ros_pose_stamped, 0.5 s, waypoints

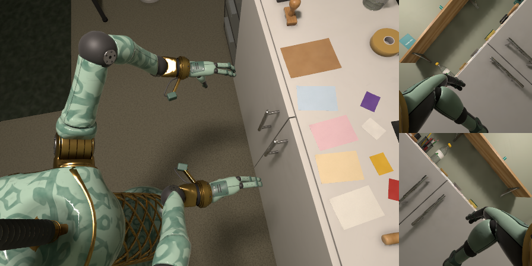R 452 50 752, 50 0 -87, 87 0 50, 81, tips 13 -11 103, 17 89 104, 4 90 105. L 452 378 753, 50 -1 -87, -87 2 -50, 81, tips 13 11 103, 18 -89 104, 4 -90 105. Camera 372 -27 1472, -1 32 -95, 99 -16 -6
right_pose: {position: {x: 0.4515, y: 0.0497, z: 0.7523}, orientation: {x: 0.685, y: 0.682, z: 0.181, w: 0.183}}
right_gripper: {position: 0.0806}
right_thumb: {thumb_x: 0.0127, thumb_y: -0.0105, thumb_z: 0.1032}
right_index: {index_x: 0.0174, index_y: 0.0895, index_z: 0.1041}
right_middle: {middle_x: 0.0036, middle_y: 0.0898, middle_z: 0.1049}
left_pose: {position: {x: 0.4518, y: 0.3782, z: 0.7530}, orientation: {x: -0.677, y: 0.689, z: -0.183, w: 0.180}}
left_gripper: {position: 0.0806}
left_thumb: {thumb_x: 0.0127, thumb_y: 0.0106, thumb_z: 0.1032}
left_index: {index_x: 0.0179, index_y: -0.0893, index_z: 0.1037}
left_middle: {middle_x: 0.0038, middle_y: -0.0899, middle_z: 0.1049}

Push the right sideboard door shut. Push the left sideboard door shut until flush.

finished: true
